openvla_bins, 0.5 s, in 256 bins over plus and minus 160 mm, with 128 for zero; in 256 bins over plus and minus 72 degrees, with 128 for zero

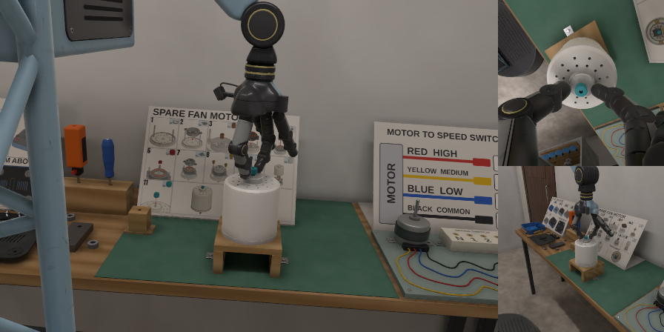R 8 -3 896, -7 95 30, 54 -22 81, 27, tips 0 -26 176, 30 125 157, 0 24 178, -30 122 159. Base. Camera 1285, 6 -95 -32

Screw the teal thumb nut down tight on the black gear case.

128 128 128 124 190 148 46 128 128 128 128 128 128 128 128 128 128 128 128 128 128 128
